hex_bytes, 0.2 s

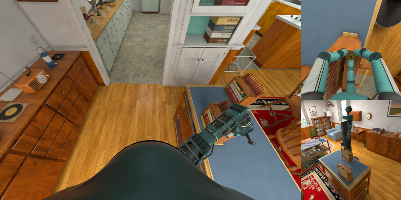R 496 662 224, 6 100 1, -92 5 40, 19, tips 0 -18 152, 15 9 152, -16 9 153. Base. Camera 1726, 0 81 59, 100 0 0

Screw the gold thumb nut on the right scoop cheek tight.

7F48038007F97FCD14F898007EF80881380980D7EE808805800800800
